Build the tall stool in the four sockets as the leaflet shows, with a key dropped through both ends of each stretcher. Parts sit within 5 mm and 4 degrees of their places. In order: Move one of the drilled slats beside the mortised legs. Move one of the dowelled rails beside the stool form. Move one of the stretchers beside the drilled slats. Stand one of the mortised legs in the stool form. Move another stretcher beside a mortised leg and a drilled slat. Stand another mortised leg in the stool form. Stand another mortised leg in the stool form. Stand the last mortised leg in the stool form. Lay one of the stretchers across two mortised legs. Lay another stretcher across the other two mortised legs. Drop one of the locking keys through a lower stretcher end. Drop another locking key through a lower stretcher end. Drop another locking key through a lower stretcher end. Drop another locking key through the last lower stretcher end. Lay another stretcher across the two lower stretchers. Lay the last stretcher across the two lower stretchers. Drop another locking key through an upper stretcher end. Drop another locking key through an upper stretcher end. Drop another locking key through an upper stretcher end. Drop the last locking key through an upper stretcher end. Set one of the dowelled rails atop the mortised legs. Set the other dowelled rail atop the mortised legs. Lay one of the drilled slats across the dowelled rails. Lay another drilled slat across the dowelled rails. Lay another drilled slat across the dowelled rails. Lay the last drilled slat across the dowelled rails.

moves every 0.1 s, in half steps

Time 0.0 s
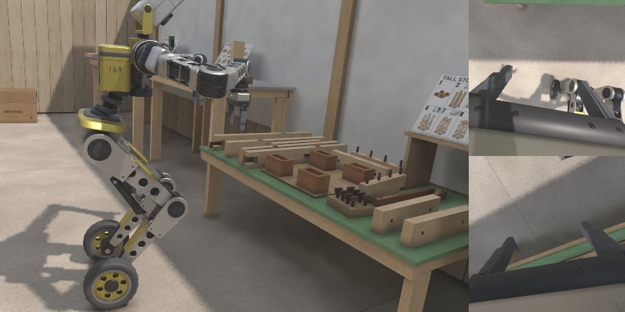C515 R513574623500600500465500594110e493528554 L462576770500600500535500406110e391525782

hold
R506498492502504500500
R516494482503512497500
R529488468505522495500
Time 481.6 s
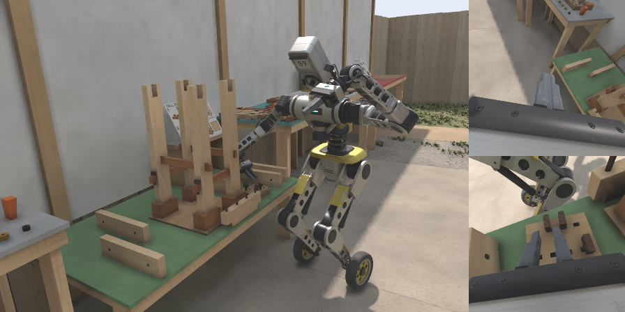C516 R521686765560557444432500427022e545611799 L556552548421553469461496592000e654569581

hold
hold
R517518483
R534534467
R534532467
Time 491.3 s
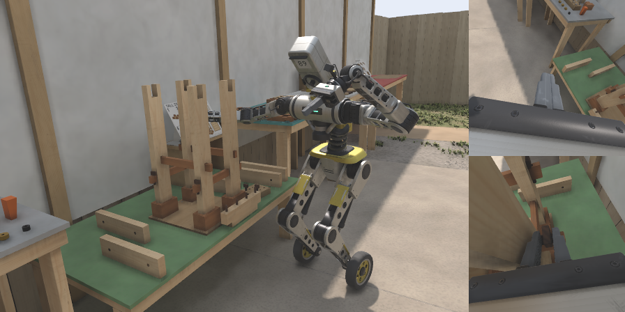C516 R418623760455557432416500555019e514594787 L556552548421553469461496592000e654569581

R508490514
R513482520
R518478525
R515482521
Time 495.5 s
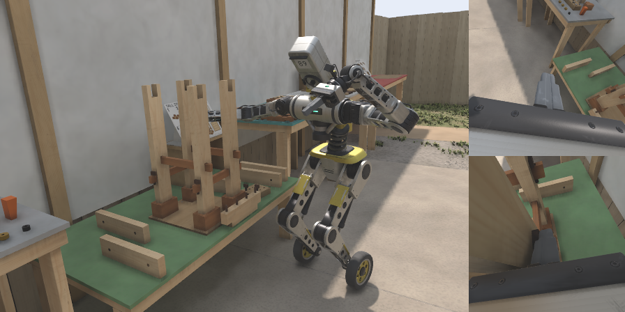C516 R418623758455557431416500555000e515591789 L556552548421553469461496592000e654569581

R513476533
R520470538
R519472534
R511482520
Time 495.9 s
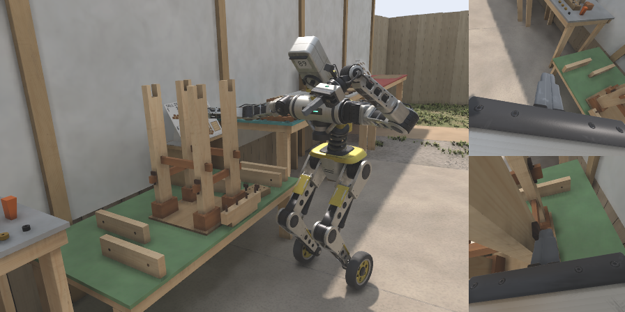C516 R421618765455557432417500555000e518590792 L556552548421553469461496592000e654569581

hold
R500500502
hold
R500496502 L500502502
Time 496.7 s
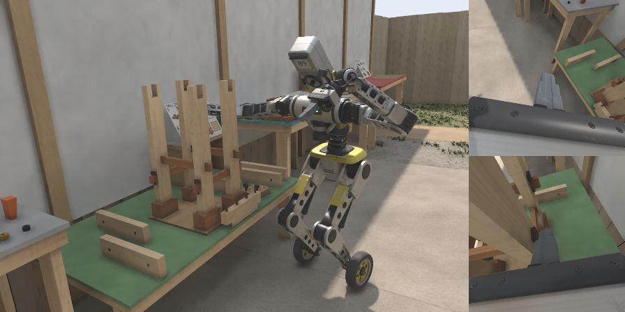C516 R419610769450552431419499558000e517589792 L553559552424558471467504594000e652570581

R477424529485510514500 L469572537484518473500
R481424529484510513500 L469572539484518473540
R485438526486510510500 L469572539484518473500
R491452519491508507500 L469574539484518473500
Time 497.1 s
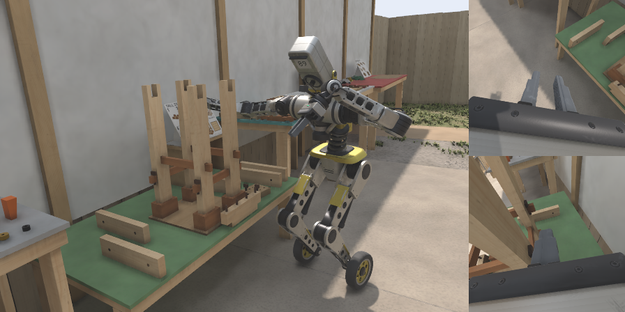C516 R415594775441540430423499564000e516585792 L547575560433569473482521596039e647572580

R494474509495504505500 L469574537484518473500
L469572537484518475500e462506498
L469572537484518473500e460504499
L469572537486518473500e455506500
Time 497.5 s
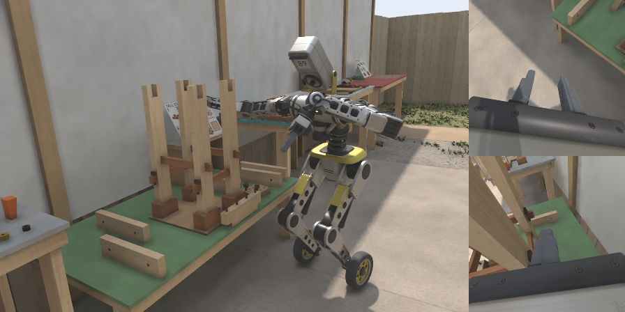C516 R415591776439537430425499566000e516584792 L540591568444578472500534594040e638574579

L469572537486518473500
L472572536484518473500
L470570535484518475500
L470570535484518475500
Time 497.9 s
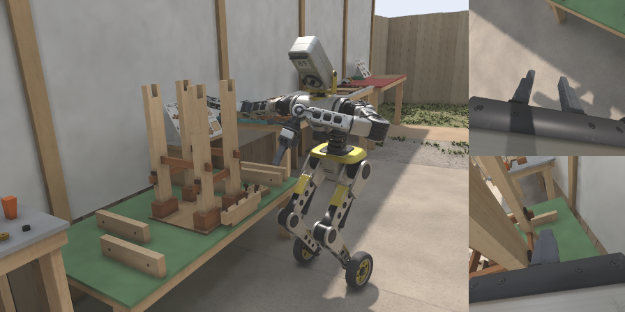C516 R415591776439537430425498566000e516584792 L533606576456585470521542588040e627576580

L469570537484518473500
L472568536484518475500
L477558529487514480500
L484542522491510484500
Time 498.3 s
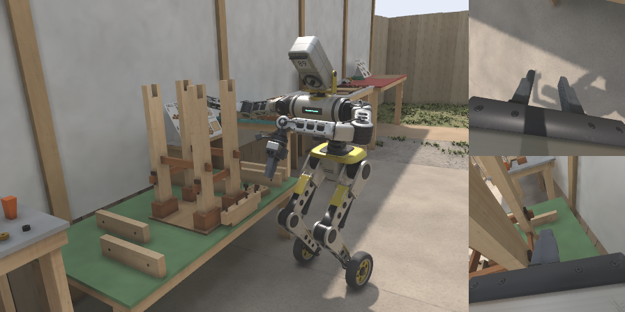C516 R415591776439537430425498566000e516584792 L527621584468588465539546580040e614579584

L490522512495506491500
hold
hold
hold
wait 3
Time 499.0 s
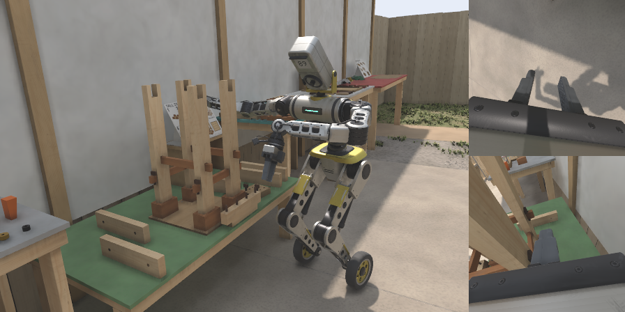C516 R415591776439537430425498566000e516584792 L526623585470589464543546578040e612580585

L502500498
hold
hold
hold
B498500499
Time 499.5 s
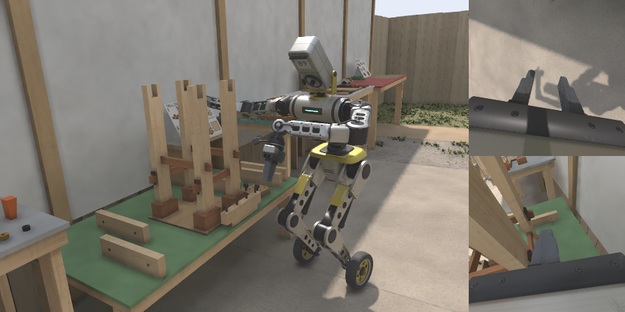C516 R415591776439537430425498566000e516584792 L526623585470589464543546578040e612580584

B492500493
L500498500 B482500485
B473501477
R501498504 L500496502 B464501471
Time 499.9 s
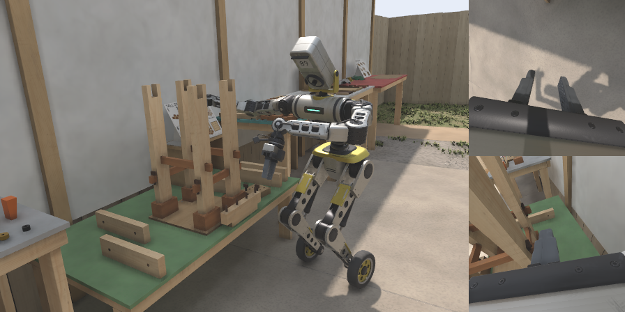C516 R420591785437537432427499568000e524584800 L526623591469589465545546577040e612580589

R502498502 B456501464
L500498502 B449502458
R504502503 B443503452
R502500502 L500500502 B439503448
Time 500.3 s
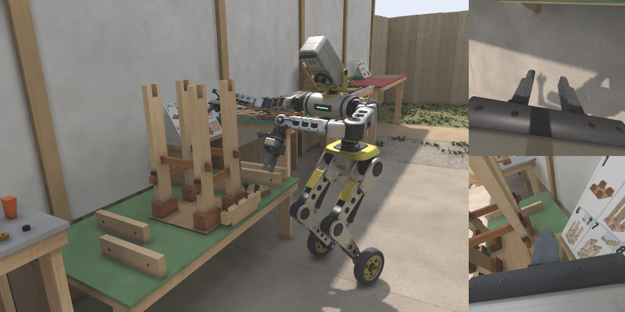C516 R452591824428537441436498577000e554585823 L530623617465589470555546570040e615580603

L500500502 B435503445
B432503443
B430504442
B430504442
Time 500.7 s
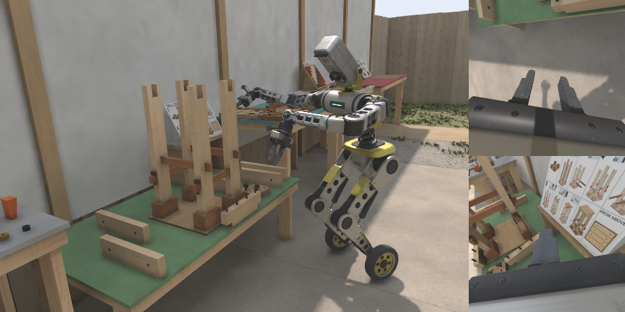C516 R498591867419537454450499587000e598584849 L540623650460589476566546559040e621580621

B432504442
B434503444
B438503447
B442503452
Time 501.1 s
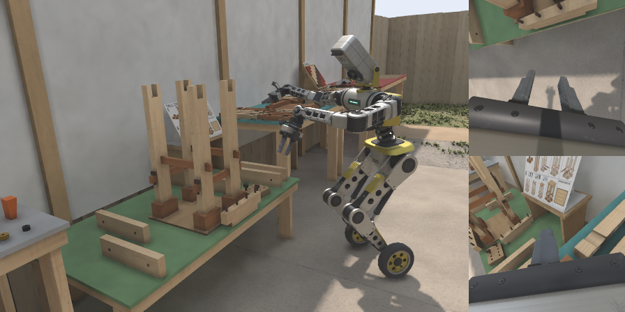C516 R550591901413537468465499594000e645584866 L555623680457589483575546547040e630580638

B448502457
R498500498 B455502463
B463501469
L500502498 B472501476
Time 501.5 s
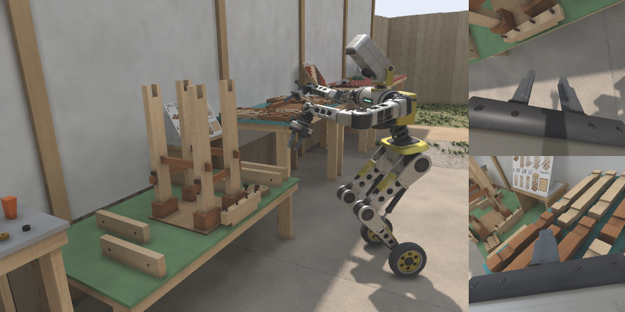C516 R589591919410537479476499597000e680584873 L568623698455588488580546538040e638580649

B481500483
R494500497 L499502496 B490500491
B500500495
B512500490
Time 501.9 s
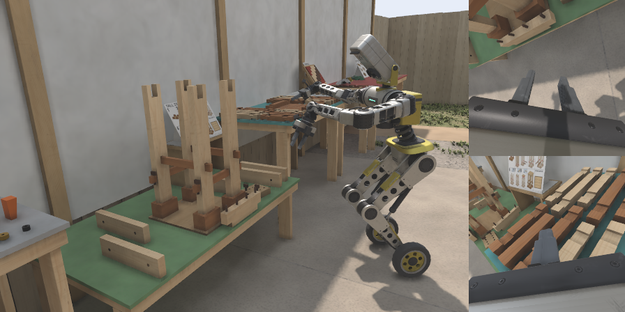C516 R600591923409537482480499598000e689584874 L572623703454588490581546536040e640580651

B524499480
R500504502 L497502504 B536499469
R502502502 B547498461
B555498454
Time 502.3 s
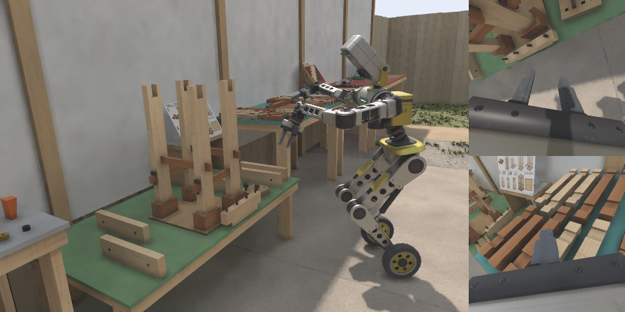C516 R601591931408537490488498599000e686584875 L554623715454588494584546529040e618580657

R500502502 B561497449
L500500502 B564497445
B564497445
B561497448
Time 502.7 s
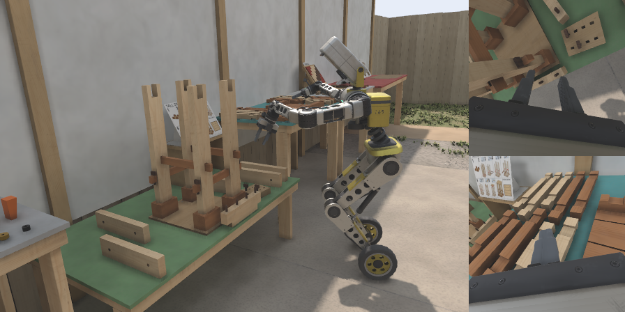C516 R604591947407537504504498600000e679584878 L524623741454589501588546515040e577580674

B556497452
B549498458
B540499466
R500498498 L502498498 B528499476
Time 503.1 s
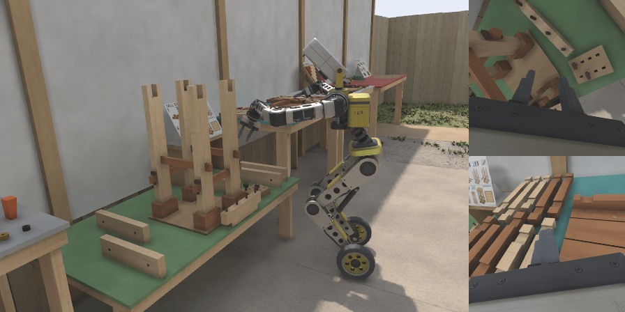C516 R609591959409537516517499599000e675584881 L503624765454589507589546503040e547580691

B516499487
R498500500 L501498496
hold
hold
